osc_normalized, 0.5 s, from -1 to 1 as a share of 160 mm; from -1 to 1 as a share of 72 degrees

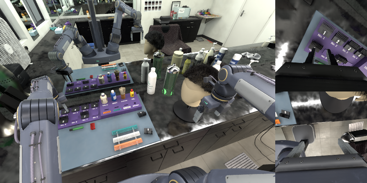R 261 -419 244, 0 0 -100, 0 -100 0, 110. L 628 297 90, -4 -3 -100, 45 -89 1, 35. Base. Camera 53 -25 682, 71 -22 -67, -29 -96 0

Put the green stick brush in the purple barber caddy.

[-0.001, 0.002, 0.001, 0.000, 0.000, 0.000, -1.00, -0.431, -0.217, -0.038, -0.259, 0.238, 0.502, 0.48, 0.000, 0.000, 0.000]
